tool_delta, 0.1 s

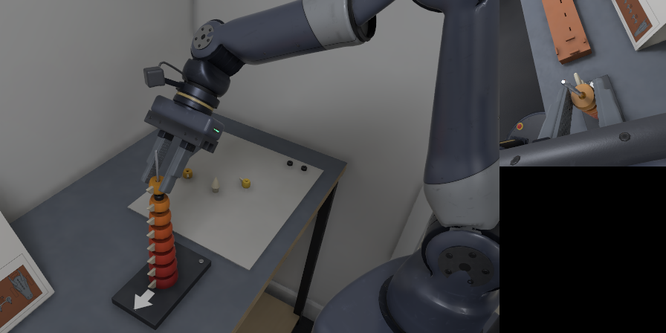R -107 414 502, -36 75 -55, -82 1 57, 27. Base. Camera 661, 5 60 80, 100 -8 0

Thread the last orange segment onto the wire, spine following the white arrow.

R495500506500500500474 B500500500
